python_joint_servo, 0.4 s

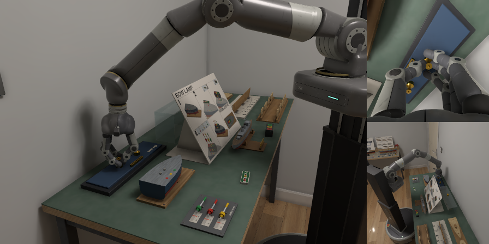R joints 13 69 -19 64 11 55 -37, 716 -279 859, 7 -1 -100, 96 -26 7, 6, tips 0 -14 174, 30 -1 174, 0 15 178, -30 -2 174. Torso joints 869. Base. Camera 820 663 1334, -33 -88 -35, -93 36 -2
arm.servo_j([0.235, 1.209, -0.327, 1.110, 0.192, 0.956, -0.643])
arm.gripper.move(0.006)
arm.move_thumb(0.000, -0.014, 0.174)
arm.move_index(0.030, -0.001, 0.174)
arm.move_middle(0.000, 0.015, 0.178)
arm.move_ring(-0.030, -0.002, 0.174)
torso.move(0.869)
base.move(0.000, 0.000, 0.000)

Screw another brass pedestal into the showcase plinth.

arm.servo_j([0.102, 1.274, -0.559, 1.075, 0.349, 1.051, 0.162])
arm.gripper.move(0.000)
arm.move_thumb(0.000, 0.000, 0.168)
arm.move_middle(0.000, -0.001, 0.172)
arm.move_ring(-0.030, -0.001, 0.174)
